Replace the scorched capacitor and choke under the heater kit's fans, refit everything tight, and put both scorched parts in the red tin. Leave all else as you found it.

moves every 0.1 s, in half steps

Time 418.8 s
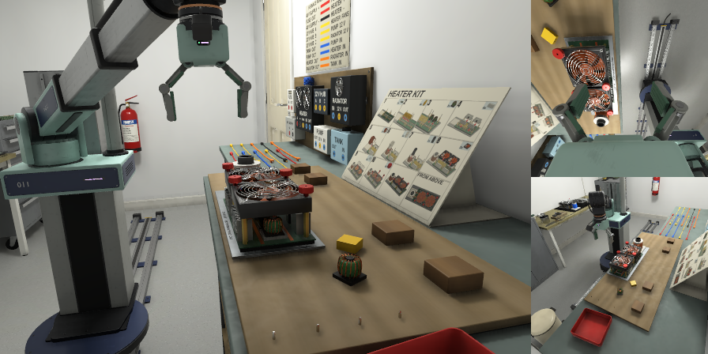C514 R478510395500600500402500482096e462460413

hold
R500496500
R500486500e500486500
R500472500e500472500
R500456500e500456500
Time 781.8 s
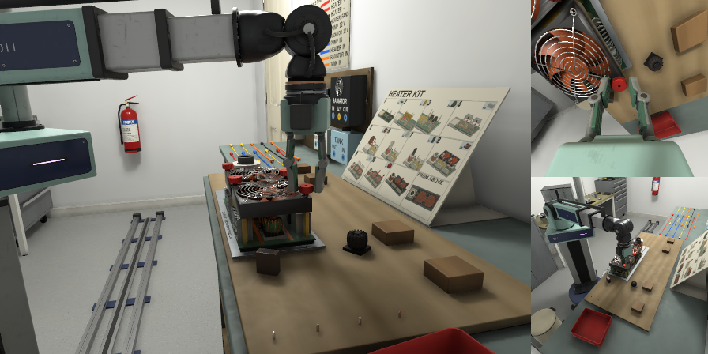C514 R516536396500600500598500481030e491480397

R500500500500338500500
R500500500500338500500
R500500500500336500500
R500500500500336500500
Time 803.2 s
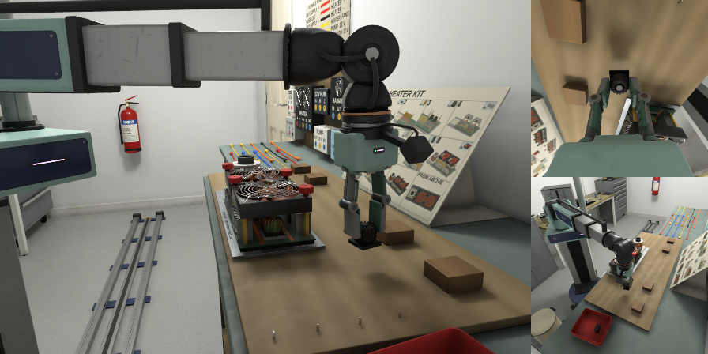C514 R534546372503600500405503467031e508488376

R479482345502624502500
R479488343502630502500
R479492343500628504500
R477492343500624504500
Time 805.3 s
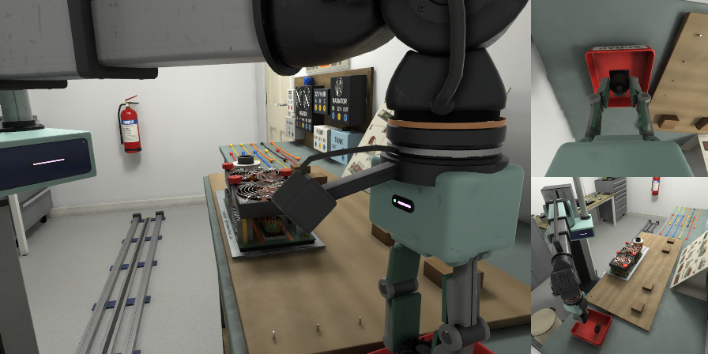C514 R525545307500600500468500595031e504487320

R504564504
R502564502
R500556502
R500548500
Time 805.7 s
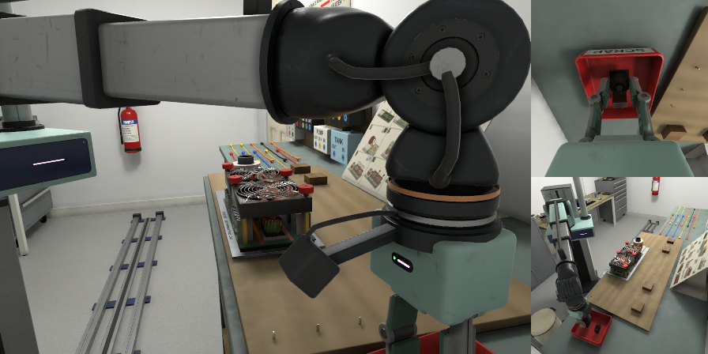C514 R526555308500600500468500595031e504496320

R500532500
R500518500
hold
hold
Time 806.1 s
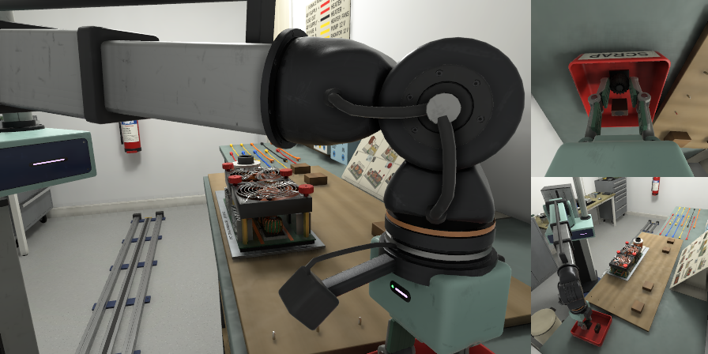C514 R526559308500600500468500595031e504499320

hold
R500502500500502500513
hold
hold
hold
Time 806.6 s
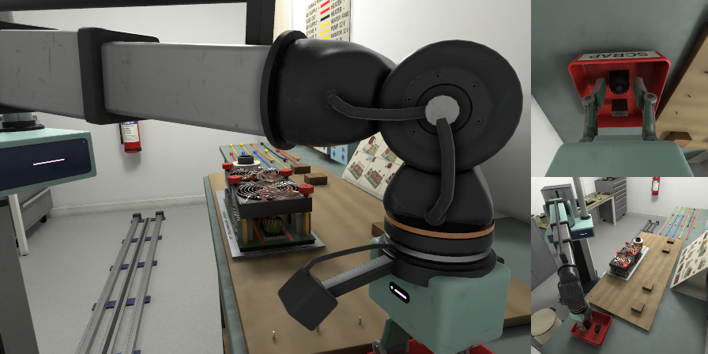C514 R526559308500600500468500595045e504500320

hold
hold
R500490500500500500503
R500474500
R500444500500500500508
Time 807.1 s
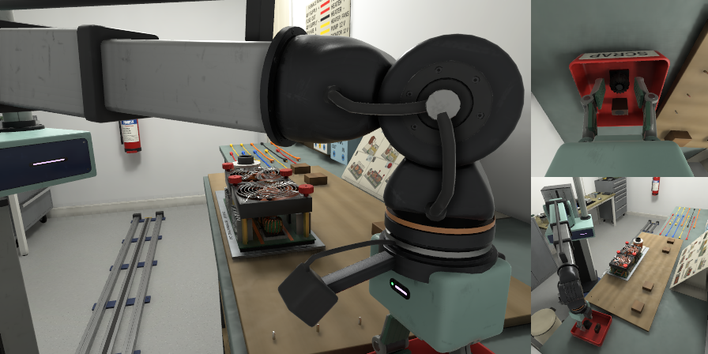C514 R526558308500600500468500595047e504498320

R500414500
R500390500500500500504
R498380500
R500388500
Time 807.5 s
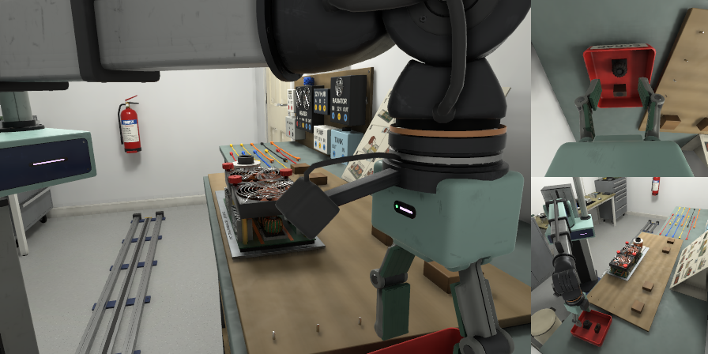C514 R526545308500600500468500595060e504485320

R500406500
R500434500
R500462500
R500482500
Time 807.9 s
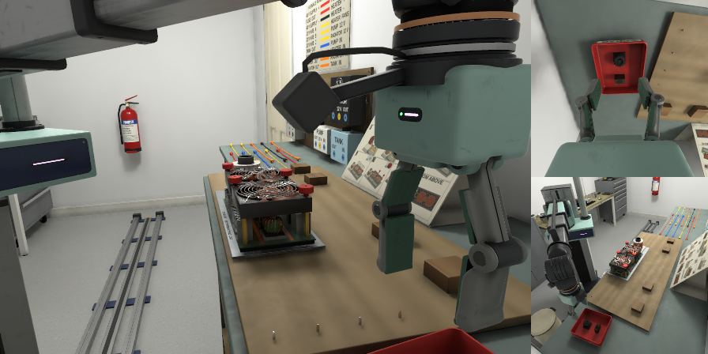C514 R526530308500600500468500595060e504474320

hold
hold
hold
hold
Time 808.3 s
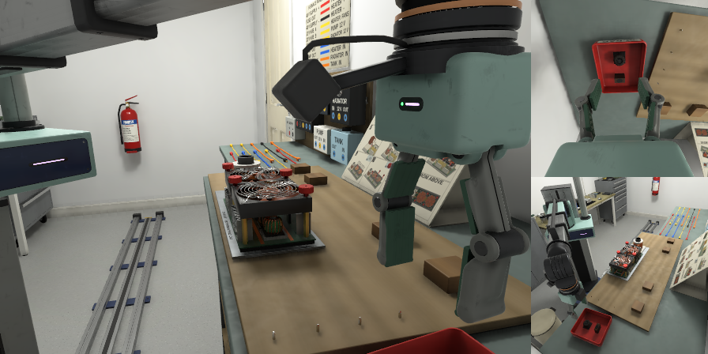C514 R526529308500600500468500595060e504474320

hold
hold
hold
hold
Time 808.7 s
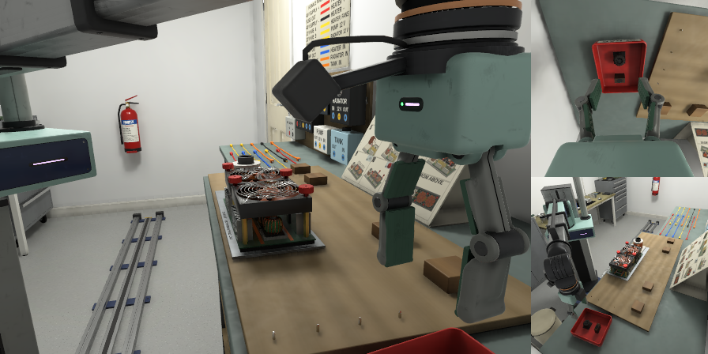C514 R526529308500600500468500595060e504474320

hold
hold
hold
hold
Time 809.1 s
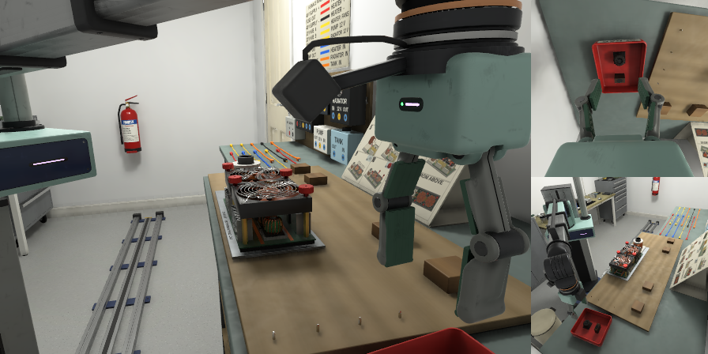C514 R526529308500600500468500595060e504474320

done
